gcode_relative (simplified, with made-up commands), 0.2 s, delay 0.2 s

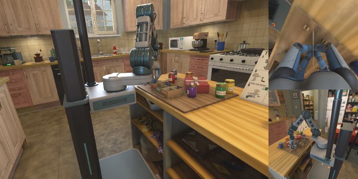R 426 179 55, 0 0 -100, 100 -9 0, 8, tips 0 -13 157, 13 0 157, 0 13 157, -13 0 157. Base. Camera -132 -802 365, 34 88 -32, 92 -38 -6

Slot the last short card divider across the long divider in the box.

G91 G1 X0.1 Y0.3 Z3.3 A0.0 B0.0 C0.5 S0.0
